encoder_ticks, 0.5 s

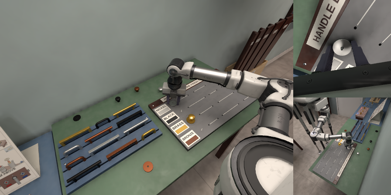R joints 77 86 -91 110 -94 90 76, 678 -180 33, 1 0 -100, -69 -72 0, 41. Torso joints 618. Base. Camera 281 173 613, 63 -31 -71, -52 -85 -8
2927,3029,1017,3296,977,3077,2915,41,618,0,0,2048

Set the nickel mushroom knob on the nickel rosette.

2926,3039,1031,3296,992,3086,2912,52,618,0,0,2048
